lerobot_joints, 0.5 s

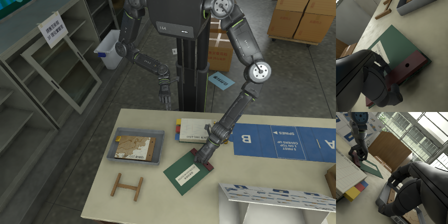R joints 10 31 -83 111 -53 -53 83, 316 33 899, 43 25 -87, 76 41 50, 46, tips 12 10 105, 20 69 105, 6 69 106, -9 34 55, -18 33 50. L joints 28 47 -66 69 64 -17 -6, 488 295 788, -1 0 -100, -90 43 1, 13, tips 14 -22 90, 14 -58 91, 5 -37 56, -8 -34 50, -18 -33 45. Torso joints 888. Base. Camera 942 424 1720, -55 -35 -76, -45 89 -8
{"right_j1.pos": 10.2, "right_j2.pos": 30.7, "right_j3.pos": -83.1, "right_j4.pos": 110.9, "right_j5.pos": -53.5, "right_j6.pos": -52.7, "right_j7.pos": 83.4, "right_grip.pos": 57, "right_thumb_x.pos": 12.2, "right_thumb_y.pos": 10.2, "right_thumb_z.pos": 104.7, "right_index_x.pos": 20.4, "right_index_y.pos": 69.0, "right_index_z.pos": 105.3, "right_middle_x.pos": 5.7, "right_middle_y.pos": 69.1, "right_middle_z.pos": 105.6, "right_ring_x.pos": -8.6, "right_ring_y.pos": 33.9, "right_ring_z.pos": 55.4, "right_little_x.pos": -18.1, "right_little_y.pos": 33.1, "right_little_z.pos": 49.9, "left_j1.pos": 28.1, "left_j2.pos": 46.7, "left_j3.pos": -66.4, "left_j4.pos": 68.7, "left_j5.pos": 63.6, "left_j6.pos": -17.0, "left_j7.pos": -6.4, "left_grip.pos": 16, "left_thumb_x.pos": 13.8, "left_thumb_y.pos": -22.3, "left_thumb_z.pos": 90.3, "left_index_x.pos": 14.3, "left_index_y.pos": -58.5, "left_index_z.pos": 91.4, "left_middle_x.pos": 5.1, "left_middle_y.pos": -36.6, "left_middle_z.pos": 55.5, "left_ring_x.pos": -8.0, "left_ring_y.pos": -33.6, "left_ring_z.pos": 50.1, "left_little_x.pos": -17.7, "left_little_y.pos": -33.5, "left_little_z.pos": 45.3, "t1.pos": 887.9, "forward.pos": 0.0, "left.pos": 0.0, "turn_left.pos": 0.0}

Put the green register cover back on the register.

{"right_j1.pos": 10.2, "right_j2.pos": 30.7, "right_j3.pos": -83.1, "right_j4.pos": 111.0, "right_j5.pos": -53.4, "right_j6.pos": -52.8, "right_j7.pos": 83.3, "right_grip.pos": 57, "right_thumb_x.pos": 12.1, "right_thumb_y.pos": 10.4, "right_thumb_z.pos": 104.7, "right_index_x.pos": 20.4, "right_index_y.pos": 68.8, "right_index_z.pos": 105.3, "right_middle_x.pos": 5.5, "right_middle_y.pos": 69.8, "right_middle_z.pos": 105.5, "right_ring_x.pos": -8.6, "right_ring_y.pos": 34.0, "right_ring_z.pos": 55.4, "right_little_x.pos": -17.9, "right_little_y.pos": 33.1, "right_little_z.pos": 50.0, "left_j1.pos": 28.3, "left_j2.pos": 54.7, "left_j3.pos": -63.0, "left_j4.pos": 83.7, "left_j5.pos": 54.3, "left_j6.pos": -24.8, "left_j7.pos": 6.3, "left_grip.pos": 0, "left_thumb_x.pos": 14.9, "left_thumb_y.pos": -33.9, "left_thumb_z.pos": 85.9, "left_index_x.pos": 16.4, "left_index_y.pos": -45.5, "left_index_z.pos": 85.6, "left_middle_x.pos": 5.2, "left_middle_y.pos": -37.6, "left_middle_z.pos": 52.8, "left_ring_x.pos": -9.0, "left_ring_y.pos": -35.3, "left_ring_z.pos": 47.5, "left_little_x.pos": -17.9, "left_little_y.pos": -34.5, "left_little_z.pos": 42.8, "t1.pos": 887.6, "forward.pos": -0.1, "left.pos": 0.0, "turn_left.pos": 0.0}
